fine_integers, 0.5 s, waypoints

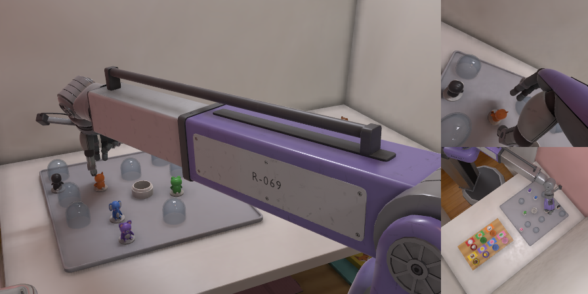R 806 -289 79, 0 0 -100, 48 -88 0, 56, tips 15 12 122, 24 83 123, 6 83 123, -8 31 78, -18 32 70. Base. Camera 60 447 605, 44 -78 -43, -87 -49 0
80570,-28921,7855,30382,7838,-8,5596,1535,1177,12204,2393,8285,12295,589,8261,12311,-838,3136,7783,-1830,3242,6993,0,0,0

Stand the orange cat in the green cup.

80582,-29054,6237,30384,7839,-7,4500,1535,1877,12204,2393,7585,12295,589,7561,12311,-841,3134,7693,-1799,3270,6998,6,-5,3
